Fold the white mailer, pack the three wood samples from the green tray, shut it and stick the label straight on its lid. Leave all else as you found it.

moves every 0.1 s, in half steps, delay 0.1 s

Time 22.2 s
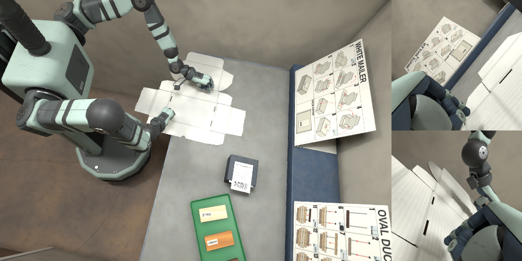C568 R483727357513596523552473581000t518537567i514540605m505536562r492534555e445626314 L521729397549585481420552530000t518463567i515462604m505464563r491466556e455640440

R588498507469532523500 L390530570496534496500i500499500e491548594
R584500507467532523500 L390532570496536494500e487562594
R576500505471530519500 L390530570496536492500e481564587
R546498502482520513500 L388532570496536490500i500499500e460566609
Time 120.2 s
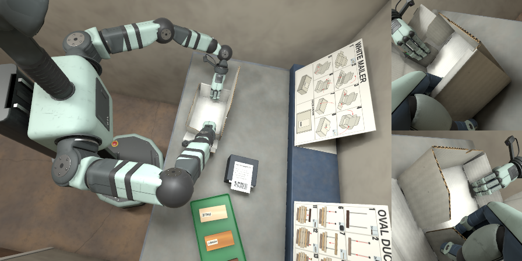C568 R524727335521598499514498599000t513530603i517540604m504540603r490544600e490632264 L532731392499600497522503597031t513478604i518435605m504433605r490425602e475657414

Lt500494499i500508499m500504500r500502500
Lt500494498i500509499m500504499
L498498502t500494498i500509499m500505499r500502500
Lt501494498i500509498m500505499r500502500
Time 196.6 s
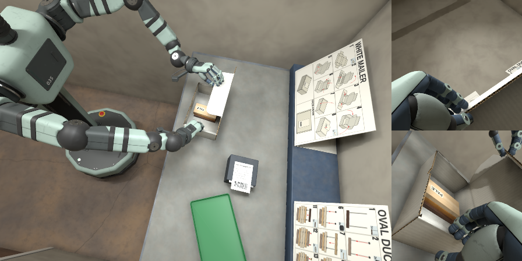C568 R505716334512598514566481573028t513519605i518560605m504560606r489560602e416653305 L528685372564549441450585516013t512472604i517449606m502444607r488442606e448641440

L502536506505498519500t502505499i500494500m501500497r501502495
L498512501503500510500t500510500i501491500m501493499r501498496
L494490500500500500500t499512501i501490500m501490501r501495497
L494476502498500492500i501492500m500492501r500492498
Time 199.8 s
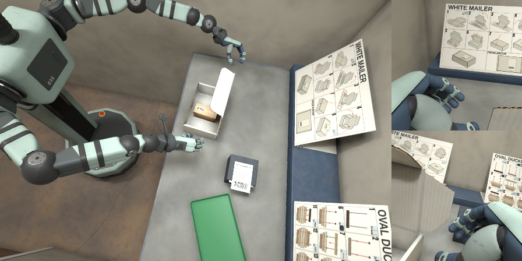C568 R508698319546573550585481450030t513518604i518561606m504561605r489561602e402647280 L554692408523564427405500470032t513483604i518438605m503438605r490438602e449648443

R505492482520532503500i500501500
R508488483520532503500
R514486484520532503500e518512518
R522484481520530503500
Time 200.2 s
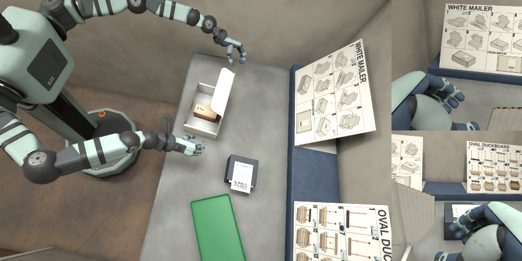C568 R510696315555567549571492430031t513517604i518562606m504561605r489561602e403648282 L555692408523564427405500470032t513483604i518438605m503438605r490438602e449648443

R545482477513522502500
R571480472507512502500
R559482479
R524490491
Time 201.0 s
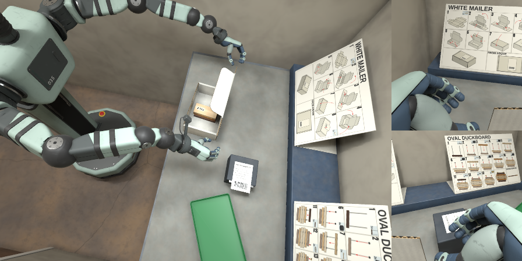C568 R523692310561564547561499421031t513517604i518562606m504561605r489561602e410649292 L555692408523564427405500470032t513483604i518438605m503438605r490438602e449648443

R509500547i500498500m500499500r500499500 L479500456500502500500t500499500i500501500
R512498565501502498500t500501500 L473496441t500499500i500501500r500501500
R510498566501502498500 L470498440498502499500t500493499i500505499m500503500r500501500
R504498545 L477496457t499500500i500501500m499500500
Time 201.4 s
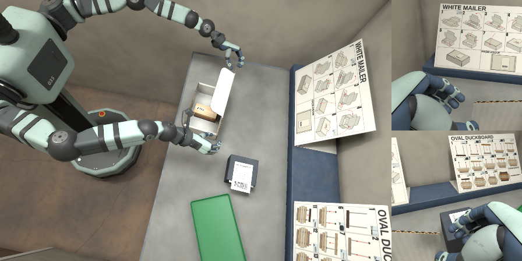C568 R526692320562563546560499420029t513518604i518560606m504560605r489561602e414649300 L551692399522564427404500471029t513482604i518440605m504439605r490439602e448642443

R499498519 Lt500501500m500501500
R498500501 Lt500502500
Rt500501500i500497500m500499500 L496498499t500499500i500501500
Rt500504500i500494500m500495500 Lt500496500i500505500m500504500r500504500
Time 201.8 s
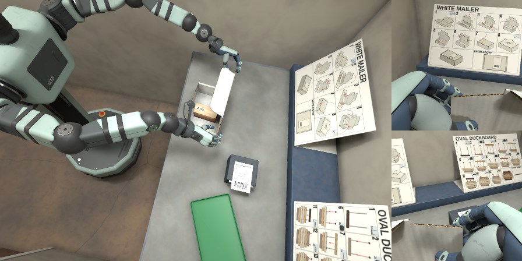C568 R526692324562563546560499420029t513519604i518559606m504560605r489561602e415649302 L549692395522563426404500471027t513481604i518441605m503440605r490439602e448641443

R496498501t500505500i500493500 Lt500496500m500505500r500500501
Rt500505500i500493500m499500500 Lt500496500i500505500m500505500r500499500
Rt500504500i500493500r500501500 Lt500496500i500505500m500501500
Rt500504500i500493500m500501500 Li500505500m500499500
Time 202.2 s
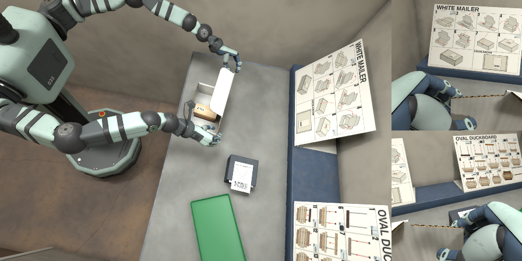C568 R526692324562563546560499420018t513524604i518552606m503558606r489561602e415649302 L549692396522563426404500471018t513476604i518447605m503445605r490440602e448641443

Rt500504500i500498499 Lt500497500i500505500
Rt500504500 Lt500497500i500506500
Rt500504500 Lt500496500i500506500
Rt500504500i500501500 Li500506500
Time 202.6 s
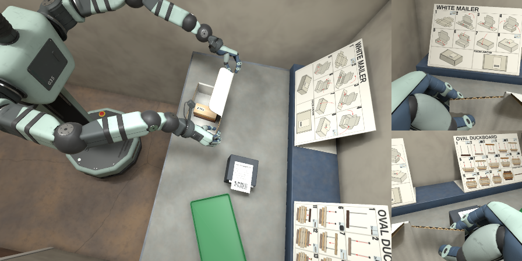C568 R526692324562563546560499420012t513529605i518548605m504559606r489561602e415649302 L549692395522563426404500471011t513472604i518453606m503443605r490439602e448641443

Rt500504500 Lt500496500i500501499
Rt500504500 Lt500498500
Rt499504500 Lt500495498i499505498m500502499r500501500
Rt499504500 Lt501489495i499509497m500505498
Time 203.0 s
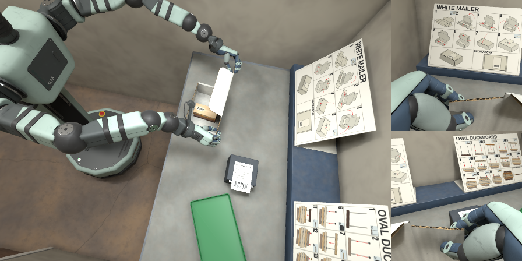C568 R526692324562563546560499420008t513533605i518549605m504559606r489561602e415649302 L549692395522563426404500471007t513470604i518455605m503443605r490439602e448641443

Rt500505498i500496499m500497499 Lt501489496i499510497r500502500
Rt501512494i499492497m500495498r500499500
R496498499500502500500t502518491i499488496m500493498r500498500 Lt501492497i500507497
R487498506500512500500t503516493i499489496 L485498498500490500500t501495498i500505498m500499501r500501500
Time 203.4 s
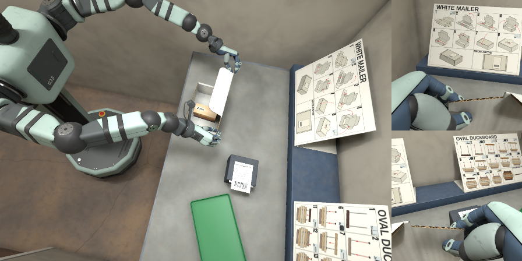C568 R526692324562563546560499420002t512537603i518547605m504555604r489561602e415649302 L549692396522563426404500472003t512468604i517458605m503448604r490441602e448641443

R475498513500524500500r500497500 L470498498500478500500t501494498
R467498522500530500500 L459496495500470500500r500501500
R468498528501530498500e508512529 L458498491500468500500t502492498i499507498r500501500
R472500533501530498500i499489496r501496499 L458498483498470499500t503491497i499508497m500501500r500502500
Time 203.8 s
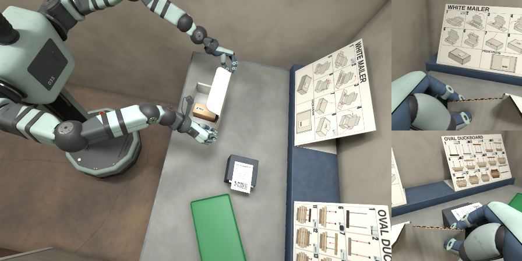C568 R522692326569564535546499411000t511538603i518547605m503555605r489561602e416649304 L544692396534563430410500456002t511467603i518457605m503447605r490442602e445633445

R476504540503530497500 L458502477498470499500t503491496i498511495m500502499
R480504545502530493500 L459504472495470495500t504491496i498514494r500502499e503494480
R481506549504528491500t505511495i500486494m500495498 L458506468492472494500t504491497i499516493m500502499r500502499
R478512548504526486500 L456512469490474493500t504493497i501518492
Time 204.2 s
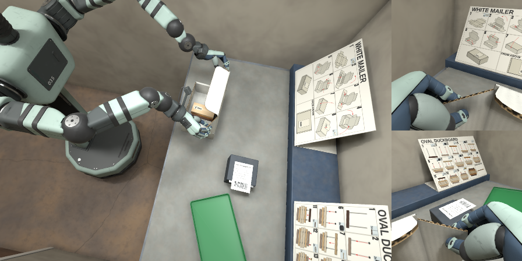C568 R518693332577560519525498403000t511541602i517550606m503554604r490558601e419652315 L538693394550560438422500437000t511463601i515453606m503449604r490444601e444630444

R477516544504524484500i499483493m500498499r500499500 L456518471488476489500t504492497r500501500
R476522534505518480500t502511495i498485494 L461526480485484485500t503490496i502516493
R472530527504508476500 L464532490482494482500t501488495i501515494
R470536519503502474500 L466536497482500482500r500501500
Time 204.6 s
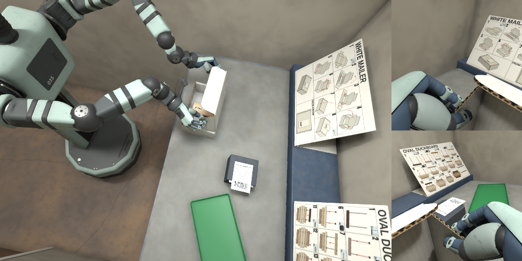C568 R514695339587549508510499400000t513538603i516550606m503551603r490556601e420658321 L530696391564549442432501426002t514467603i517454606m503450603r490445601e446633442

R470540513505500474500 L468538499482502482500
R474544510505498474500 L472540496480502481500
R477546507503496474500t500513494r500499500 L474542495480504481500
R477546507503496474500 L476544496482504480500
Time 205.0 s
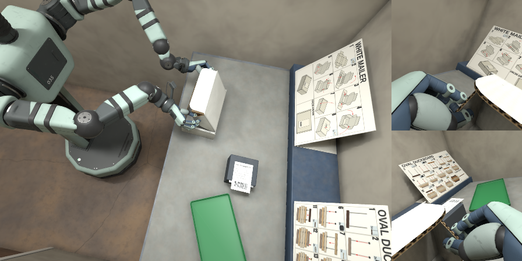C568 R509702341595531508509499400000t514538603i516550606m503551603r490556601e419664317 L525702393571532437433500426002t516467603i523455606m503450603r490446601e447638443

R477546508504496476500 L479542500484504482500t498489496
R485534506504496484500 L485530498488504487500t499495498i496505498
L493514496t501500500i500499500
R497506503502498499500 Lt501500500m500499500r500499500
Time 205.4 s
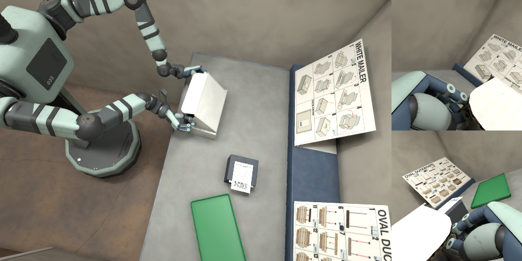C568 R505708342598517510510499400000t512538603i516549606m503551603r490555601e418667317 L521709394573517433432500426003t515468604i522454606m503450603r490446601e449642438

Lt501500500i501500500m500498500r500498500
R499504504 Lt500501499i500500499r500498500
Lt500503500i500497500m500496501r500497500
Rt501512494r500499500 Lt499507500i499492499m500493501r500494500
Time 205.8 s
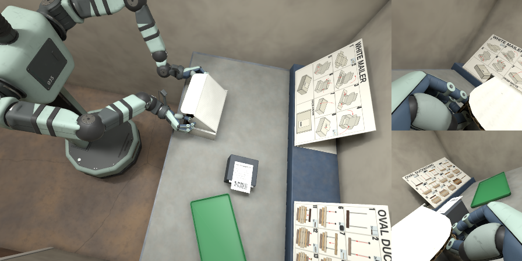C568 R505708342598516509510499400000t512537603i516549606m503551603r490555601e418667317 L521709393572517433432500427006t516469603i524452606m503448603r490444601e449642438

Lt498508501i496486499m500492501r500493501
Rt500512495i501485494 Lt498506501i494489498m500495501
Lt498504501i497496500r500499501
Li498502500m500501500r500501500
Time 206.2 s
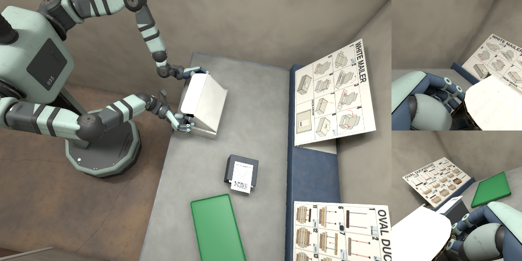C568 R505708342598516510510499400001t512536604i518548605m503551603r490555601e418667318 L521709393572517433432500427025t514477604i519440605m503440605r490437602e449642438

L496498501t499501500m500502500r500502500
L473500522m500502500r500502500
L446502551r500503500
L454500580r500503500
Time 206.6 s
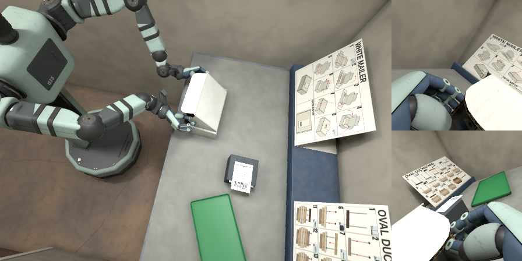C568 R506709342598517510510499401001t513536604i519548605m503551603r490554601e418667318 L518709396572518433432500427024t513479605i518442605m503442605r490439602e448639438

L485492594502502499500t500502500i500499500m500499500r500501500
L507478577511510501500t500503500i500497500m500497500r500498500
L510464549523518502500t500502500i500499500m500499500r500499500
L507454523530522502500t500504500i499496500m500496500r500496500
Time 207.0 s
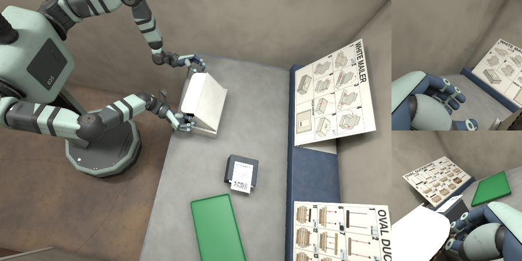C568 R506709342598517510510499401001t513536604i519548605m503551603r490554601e418667318 L515707413569521431428503430027t513481604i518440605m503440605r490440602e446630429

L504452507532522501500t500501500i499499500m500499500r500499500
L503454497530522504500t500504500i500496500m500496500r500496500
L503456495530522504500t500501500i500499500m500499500r500499500
L503454495532524501500t500504500i500496500m500496500r500496500
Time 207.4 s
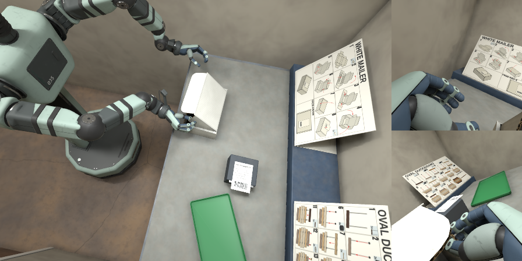C568 R506709342598517510510499401001t513536604i519548605m503551603r490554601e418667318 L516698414556538427418515445033t513484604i518437605m503437605r490437602e442624418

L503454495532524501500t500501500i500499500m500499500r500499500
L502454493532522503500t500504500i500496500m500497500r500496500
L502454491530522504500t500501500i500499500m500499500r500499500e485484477
L501456489530524502500t500504500i500496500m500496500r500496500
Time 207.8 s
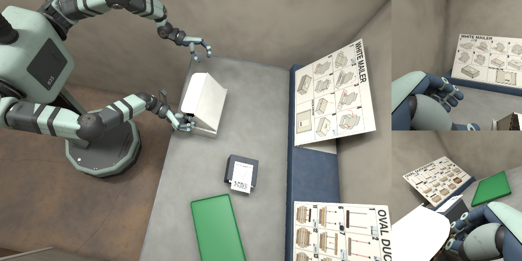C568 R506709342598517510510499401001t513536604i519548605m503551603r490554601e418667318 L517689413544556429410524464039t513486605i518434605m503434605r490434602e438619413

L501458489532524501500t500501500i500499500m500499500r500499500
L500460485532522501500t500504500i500497500m500497500r500496500
L500462479530522504500t500501500i500499500m500499500r500499500
L499468475530524504500t500504500i500496500m500496500r500496500
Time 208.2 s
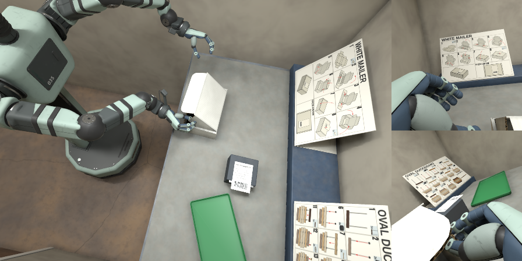C568 R506709342598517510510499401001t513536604i519548605m503551603r490554601e418667318 L517681411531571437405528485045t512489605i518432605m503432605r490431602e435616410

L498472470530524502500t500501500i500499500m500499500r500499500
L494478464532524501500t500504500i500497500m500497500r500497500
L492484457530522502500t500506500i500494500m500494500r500494500
L493490469521514502500t500509500i500491500m500491500r500491500e489490491
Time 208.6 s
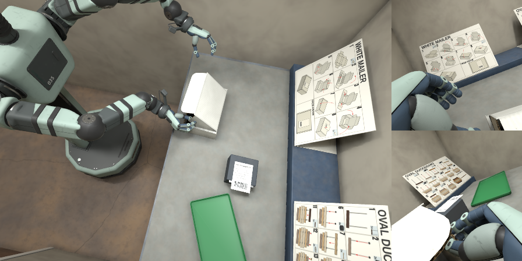C568 R506709342598517510510499401001t513536604i519548605m503551603r490554601e418667318 L517677405520584450404527508050t512492605i518429605m503429605r489428602e432615405

Le492476523
L498496499e493466548
Rt500514494r500499500 Le494466558
L498496501e494470560
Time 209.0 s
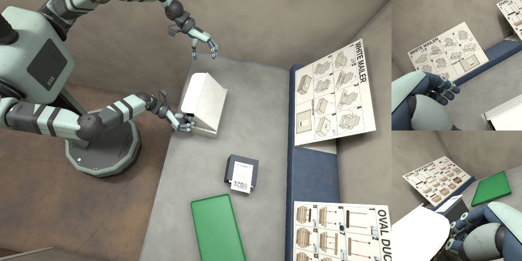C568 R506709342598517510510499401001t513536604i519548605m503551603r490554601e418667318 L516676402517588455404525513066t512500605i518421605m503421605r489420602e430608412

Le497476563
Le496480566
Le496486568
L498496501e498492567
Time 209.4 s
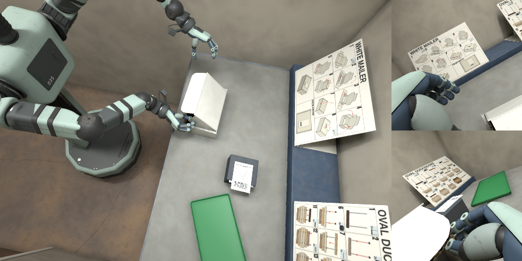C568 R506709342598517510510499401001t513536604i519548605m503551603r490554601e418667318 L516676402517588455404525514067t512500605i518421605m503421605r489420602e428603425

Le499498569
Le501504568
L496498493504502499500t500501500e501508556
L493500467515510500500e504504507
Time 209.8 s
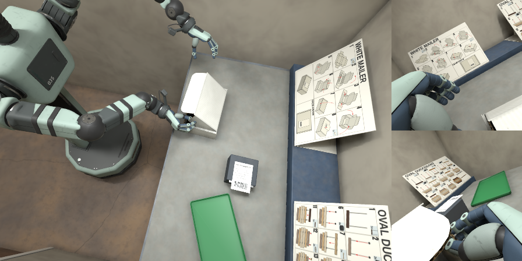C568 R506709342598517510510499401001t513536604i519548605m503551603r490554601e418667318 L516676402516588455404525514067t512500605i518421605m503421605r489420602e427602439

L487506439523518502500
L483512419530522504500
L482516414532522503500
L480516414532524501500
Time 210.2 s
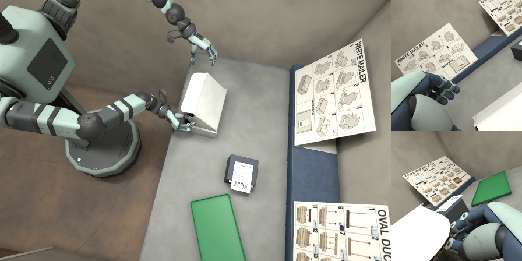C568 R506709342598517510510499401001t514536604i519548605m503551603r490554601e418667318 L514678390510594469407520530068t512501605i518421605m503421605r489420602e428602428

L480518416530524502500
L480518416530522504500
L481528420528522504500
L486554437523516502500
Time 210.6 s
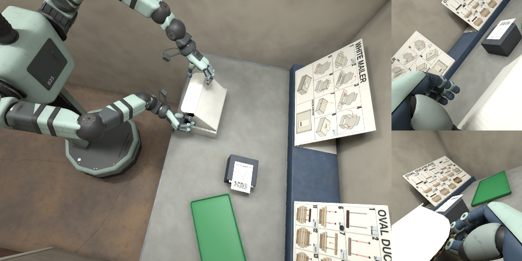C568 R506709343598517510510499401001t514536604i519548605m503551603r490554601e418667318 L510683374504599489413509548068t512501605i518421605m503421605r489420602e427605412

L490570459515510500500
L493550481506506500500
L497516497
hold
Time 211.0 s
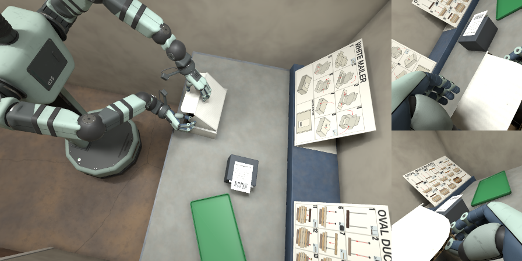C568 R506709342598517510510500401001t514536604i519548605m503551603r490554601e418667318 L509694366503600498417503555068t512501605i518421605m503421605r489420602e430610406

L498498501
hold
hold
L499500502502498501500
L497502505506494507500
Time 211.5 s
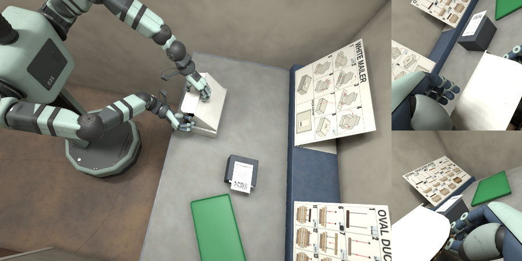C568 R505709342598517510510499401001t514536604i519548605m503551603r490554601e418667318 L509694367503600498416503555068t512501605i518421605m503421605r489420602e430611406

L497508505507494509500
L497514503504496507500
L498518501500498500500
L498520501496500495500
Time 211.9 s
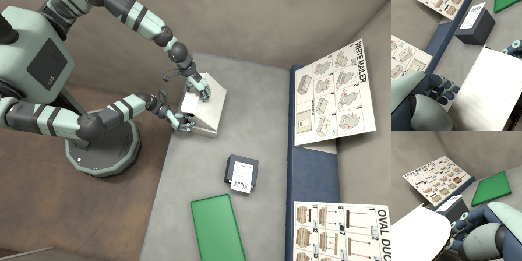C568 R505709342598517510510499401001t513536604i519547605m503551603r490554601e418667318 L509696368499600501415499552068t512501604i518420605m503421605r489420602e431612405

L500522500493500490500
L504522499492500486500
L506522498492500488500t501499500
L508522498495500491500i500503501
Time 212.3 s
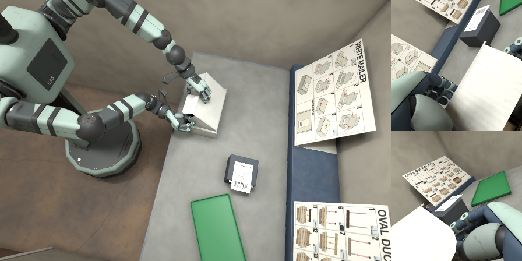C568 R505709342598517510510499401001t513536604i519547605m503551603r490554601e418667318 L510699367508600495415509552069t512502604i517419605m503421605r489420602e432613405

Rt501514494i498486493 L510520497496500495500
L512520497t500498500
L513520496501502502500
Ri497487494 L513518496503500503500i500504500
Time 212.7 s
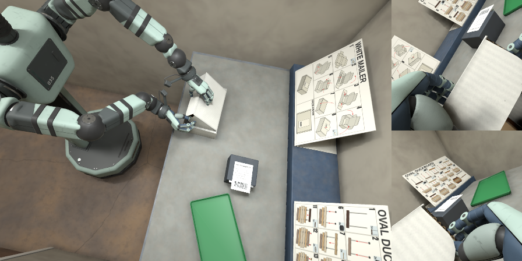C568 R505709342598517510510499401001t513535604i520546604m503551603r490554601e418667318 L513702366510599494415512552070t513503604i517419605m503421605r489420602e434617405

Rt501507498i498494498 L510514497503500503500
Rt501500500i501500500 Lt500495501
Rt501500500i501501500m500501500r500501500
Rt501500500i501501500 L500510500t499493501i501502501
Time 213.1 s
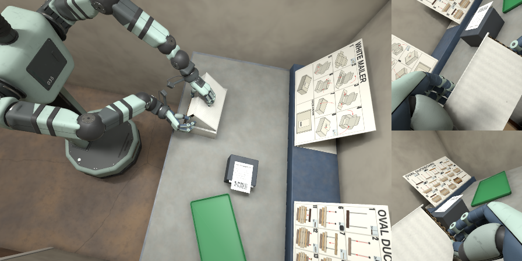C568 R505709342598517510511499401003t512534605i519548605m503551603r490554601e419667318 L515703366508600495415510552072t513505604i517421605m503421605r489420602e435619405

Rt501499500i500501500m500502500r500502500 Lt499491501
Rt501498499i501502500m500502500r500502500
Rt501494500i501505500m500506501r500506500 Lt499490501
Rt501489499i499506500m500506501 Lt499489501
Rt502488500m500505502r500503501
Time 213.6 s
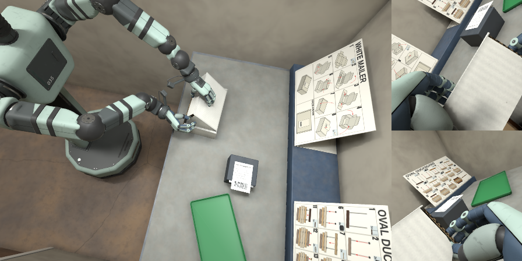C568 R506709342598517510511499401010t512531604i520551605m503556604r490558601e418667318 L515703366508600495415510552071t512504604i518420605m503421605r489420602e435619405

Rt502489499m500502501 Lt501489501
R481504507t503491501i499501501m500500501r499499500 Li500503500
R458516512t504492501m500498501r499498500 Lt502490502
R448516498i499501500m500498500r500497500
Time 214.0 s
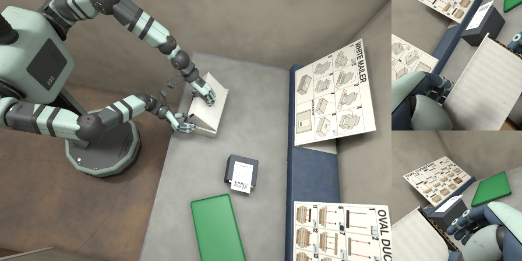C568 R503710343598517511511499401023t512521604i518555605m503559605r490560602e418669316 L515703366509599495415510552068t511501604i518420605m503420605r489420602e435619405

R453508466t501499501m500497500r500497500 Lt503492501i500504501
R465494441t499504501 Lt503493501
R471488433t498506500 L497506497t503494500
R475480434 Lt503495500
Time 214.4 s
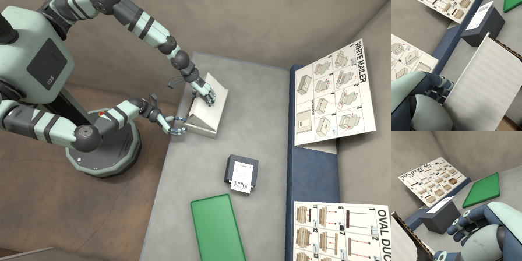C568 R494710336598517510511499401024t514519605i518556605m503556605r489557602e414670304 L515703366509599495415510552065t512498605i518420605m503420605r489420602e435619405

R478474438 Lt502496500i500504501
R485478454 Lt502497501
R492488477
Lt502497500
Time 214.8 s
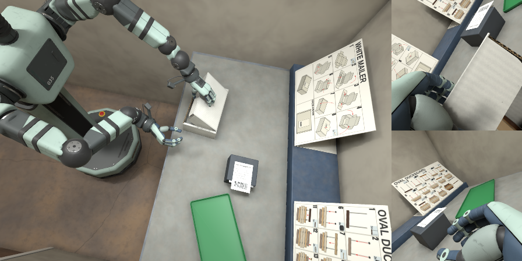C568 R491706325598517510511499401020t512523604i517556605m503555605r489556602e411666294 L515703366509599495415510552066t513499605i517420606m503420605r489420602e435619405

Lt502497500
hold
Lt501497500
R500500500 Lt501497500
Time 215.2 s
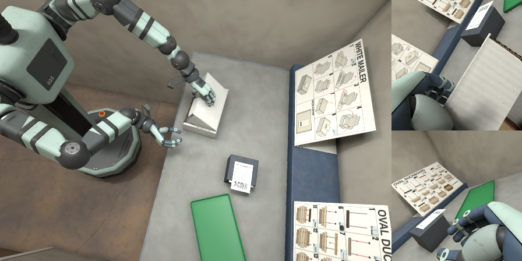C568 R491706324598517510511499401020t512523604i517556605m503555605r489556602e411666294 L515703366509599495415510552066t514500605i517420606m503420605r489420602e435619405

Lt500497500
hold
Lt500497501
hold
hold
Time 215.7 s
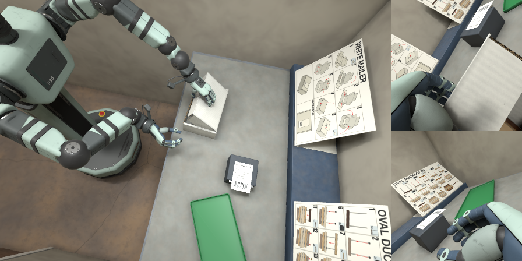C568 R491706324598517510511499401020t512523604i517556605m503555605r489556602e411666294 L515703366509599495415510552068t513501605i517421606m503420605r489420602e435619405

L496512501496504493500i500503500
L495520504490506486500
L491526507489504482500
L490526507489502482500t499496500
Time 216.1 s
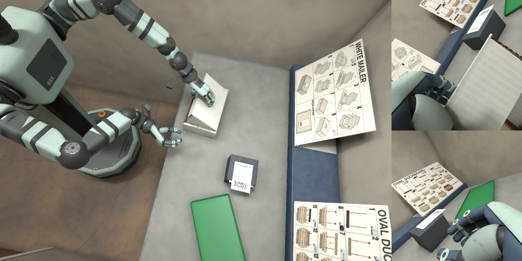C568 R491706324598517510511499401020t512523604i517556605m503555605r489556602e411666294 L515706366517598489418520553067t514502605i517422605m503420605r489420602e436619406

L489526505491500484500i501501500
L491526505492500488500i501500500m500499500r500499500
L490526503496500495500t498497500i500499500
R501500502 L490522503501500502500r500499500
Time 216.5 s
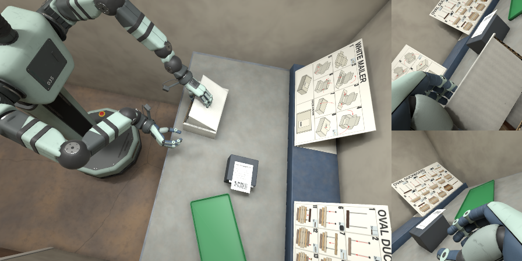C568 R491706324598517510511499401020t512523604i517556605m503555605r489556602e411666294 L513710367525595484420530552068t514501604i518420605m503420605r489420602e437621407

L488516501504502505500t498500500i500498500m500497500r500497500
L487512499504502505500t498498501i500501501m500499501r500499500
L489510497504500505500t498502501i500499501m500497500r500496500
L489508497t498499501i501502501m501500500r500499500
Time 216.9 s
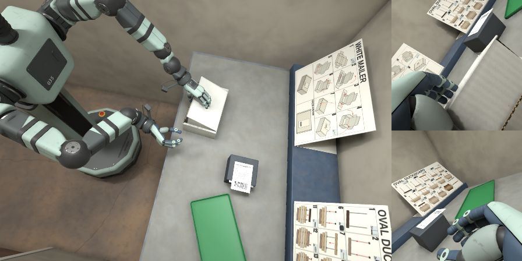C568 R491706325598517510511499401020t512523604i517556605m503555605r489556602e411666295 L512712367523596485419528552075t513504605i517416605m503416605r489417602e437621406

L486508496504502505500t498502500i501499501m501497500r500496500
L484510496504502505500t500503499m501497500
L480510497504502507500t501507498i501498499m501494500r500494500
L477510500505502509500t501505499i502501500m501497501r500497500
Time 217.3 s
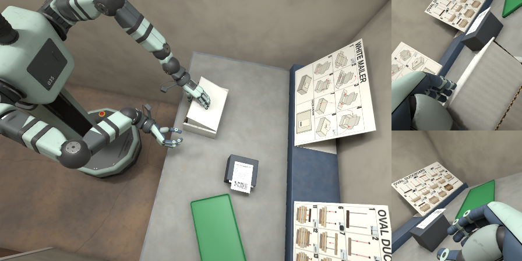C568 R491706325598517510511499401020t512523604i517556605m503555605r489556602e411666295 L510713367521597487419525553080t512507604i517410604m503410605r489412603e436620405

L478510502507502510500t501506497i502498499m501495499r500495498
L476512505508500512500t501504498
L476514505508500512500
L476516505505502511500i501503502m501502500
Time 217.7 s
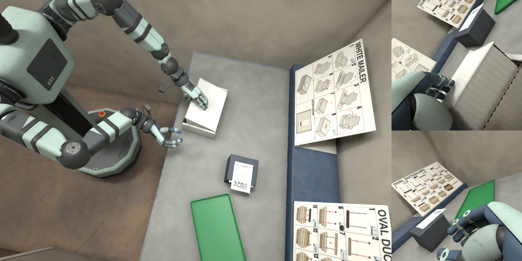C568 R491706324598517510511499401020t512523604i517556605m503555605r489556602e411666295 L506714368515598491417517553080t513513602i518405601m503403603r489407601e435619405

R498498501 L481520505504502507500i500504502m501504500
L483522505504500507500i500505502m501505501
L485524504504500507500i500506503m500506502
L487522504504502507500m500506502
